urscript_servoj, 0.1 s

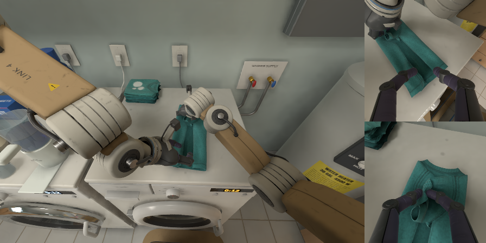R joints 48 -11 -39 71 -5 -78 125, 584 5 37, 63 14 -76, 21 -98 0, 5, tips 0 -12 145, 0 9 145. L joints 114 9 -109 135 -57 -38 -100, 355 13 93, 51 -46 -73, -67 -75 1, 30, tips 0 23 146, 0 -23 147. Torso joints 458. Base. Head 3 46. Camera 106 5 479, 69 4 -72, 5 -100 0
servoj([0.8299, -0.1994, -0.6800, 1.2436, -0.0815, -1.3631, 2.1811]) # right
rq_move(245) # right
set_thumb([0.000, -0.012, 0.145]) # right
set_index([0.000, 0.009, 0.145]) # right
servoj([1.9813, 0.1545, -1.9092, 2.3579, -0.9878, -0.6675, -1.7513]) # left
rq_move(194) # left
set_thumb([0.000, 0.023, 0.146]) # left
set_index([0.000, -0.023, 0.147]) # left
set_torso([0.458])
set_base([0.000, 0.000, 0.0000])
set_head([0.0513, 0.7991])

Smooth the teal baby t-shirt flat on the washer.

servoj([0.8145, -0.1999, -0.6590, 1.2618, -0.1035, -1.3548, 2.1602]) # right
rq_move(191) # right
set_thumb([0.000, -0.024, 0.146]) # right
set_index([0.000, 0.024, 0.147]) # right
rq_move(195) # left
set_thumb([0.000, 0.024, 0.146]) # left
set_base([0.000, 0.000, -0.0001])
